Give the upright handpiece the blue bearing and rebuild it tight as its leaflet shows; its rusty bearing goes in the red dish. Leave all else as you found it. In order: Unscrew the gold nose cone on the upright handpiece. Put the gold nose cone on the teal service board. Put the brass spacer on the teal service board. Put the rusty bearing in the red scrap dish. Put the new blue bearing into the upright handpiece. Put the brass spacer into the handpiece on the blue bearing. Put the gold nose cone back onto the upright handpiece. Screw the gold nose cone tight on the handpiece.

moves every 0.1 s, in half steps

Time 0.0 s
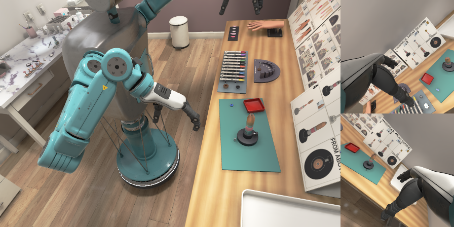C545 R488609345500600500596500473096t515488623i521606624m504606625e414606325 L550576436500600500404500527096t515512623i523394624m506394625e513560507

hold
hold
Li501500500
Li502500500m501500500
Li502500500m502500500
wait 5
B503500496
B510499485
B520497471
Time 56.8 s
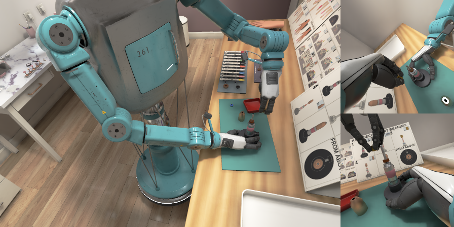C545 R551675377562551559573490432067t517514625i522591628m505601626e439624362 L565644381500600500509500600003t516463625i524445625m506443626e556608472

L539606516500446500500
L525612510500450498500t500490497i499504499m500506498
L516606507500454498500t500489496i499505498m500507497
L508588505500464498500t500488496
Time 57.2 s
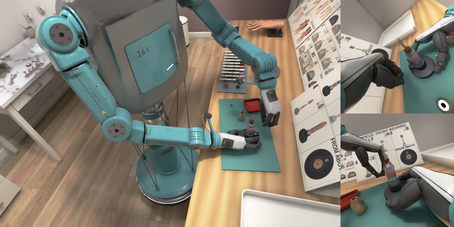C545 R551675377562551559573490432067t517514625i522591628m505601626e439624362 L570666383499600500473500596003t516462625i524445625m507443626e546616475

L504566502500478498500
L502546500500490498500
L500530500t500490497i499504499
L498516500t500492498i499503499m499506497
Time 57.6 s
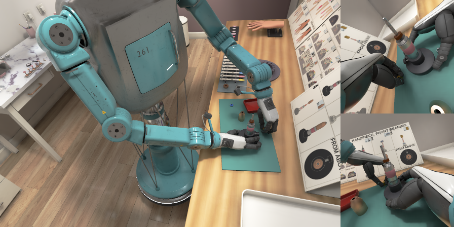C545 R551675377562551559573490432067t517514625i522591628m505601626e439624362 L571675383500600500467500594003t516462625i524445625m507443626e541619474

hold
hold
Lt500494498i499502499m500504498
Lt500498500i500501500m500501500
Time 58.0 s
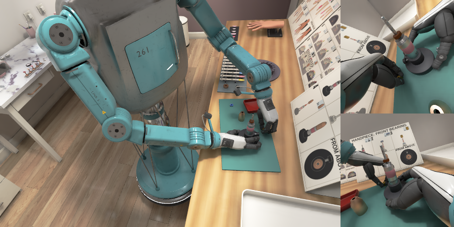C545 R551675377562551559573490432067t517514625i522591628m505601626e439624362 L571675383500600500467500594003t515463625i524445625m506443626e541619474

Lt500501500i500499500m500499500
Lt500502500i500499500m500499500
Lt500503500i500498500m500498500
L500498500t500503500i500498500m500498500
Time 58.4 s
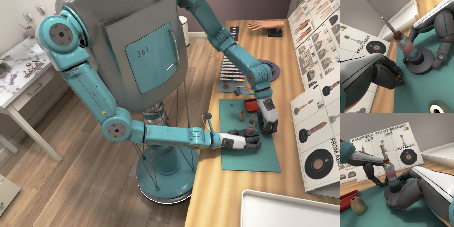C545 R551675377562551559573490432067t517514625i522591628m505601626e439624362 L571675383500600500467500594007t516464625i524443626m506441626e541619474

L500478500t500507500i500494500m500494500
L500452498498502500500t500510499i500491499m500491499
L496422496498518500500t500507499i500493500m500494499
L490402495500534500500
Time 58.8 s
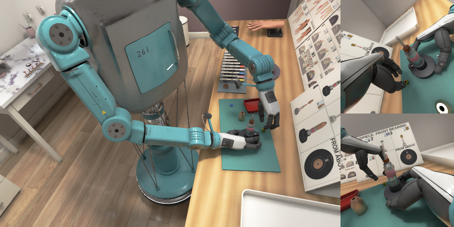C545 R551675377562551559573490432067t517514625i522591628m505601626e439624362 L570663383501600499475501597024t515473624i524435625m506433625e544617476

L484390493502548500500
L475386488502554502500
L459394481500556502500
L442410476500556502500t500499500
